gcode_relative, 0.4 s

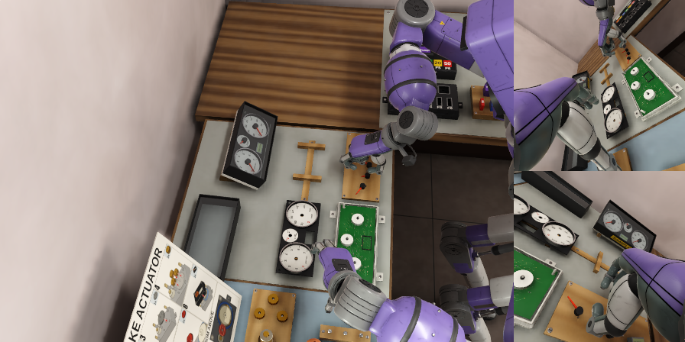R 451 -26 828, 0 -1 -100, 100 -8 0, 14, tips 17 26 106, 17 67 106, 6 43 73, -10 41 65. L 496 333 922, 29 -9 -95, -18 97 -14, 96, tips 15 12 123, 21 -106 124, 4 -106 125, -13 -107 122. Camera 472 863 1996, 17 -58 -80, -98 -20 -6

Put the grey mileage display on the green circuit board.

T1 G91 G1 X-8.9 Y-93.2 Z-4.5 A0.5 B0.1 C14.8 S12.2
T1 M100 (index) -0.5 -0.7 1.0
T1 M100 (middle) 0.0 -0.1 1.1
T2 G91 G1 X0.1 Y-0.1 Z0.0
